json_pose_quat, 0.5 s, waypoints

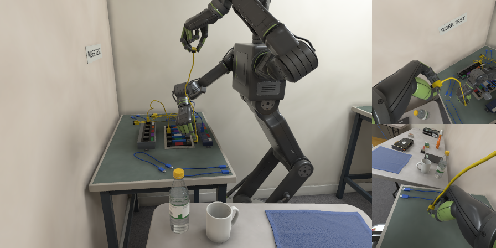R 351 182 115, -34 12 -93, 35 93 -1, 1, tips 15 35 125, 16 59 126, 6 44 74, -10 40 66, -21 39 60. L 369 268 494, 6 -29 -96, -99 12 -10, 12, tips 15 -32 125, 24 -59 125, 6 -59 125, -10 -43 56, -22 -42 51. Base. Camera 500 1186 553, -10 -93 -35, -99 11 -1
{"right": {"position": [0.351, 0.182, 0.115], "rotation": [0.180, -0.178, -0.967, -0.030], "gripper": 0.001, "thumb": [0.015, 0.035, 0.125], "index": [0.016, 0.059, 0.126], "middle": [0.006, 0.044, 0.074], "ring": [-0.010, 0.040, 0.066], "little": [-0.021, 0.039, 0.060]}, "left": {"position": [0.369, 0.268, 0.494], "rotation": [0.074, 0.650, -0.745, 0.130], "gripper": 0.012, "thumb": [0.015, -0.032, 0.125], "index": [0.024, -0.059, 0.125], "middle": [0.006, -0.059, 0.125], "ring": [-0.010, -0.043, 0.056], "little": [-0.022, -0.042, 0.051]}, "base": [0.000, 0.000, 0.000]}

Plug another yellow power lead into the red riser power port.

{"right": {"gripper": 0.000, "thumb": [0.016, 0.048, 0.121], "index": [0.018, 0.048, 0.122], "middle": [0.006, 0.044, 0.069], "ring": [-0.009, 0.040, 0.061], "little": [-0.020, 0.040, 0.055]}, "left": {"gripper": 0.000, "thumb": [0.017, -0.046, 0.120], "index": [0.023, -0.052, 0.123], "middle": [0.006, -0.053, 0.122], "ring": [-0.011, -0.042, 0.056]}}
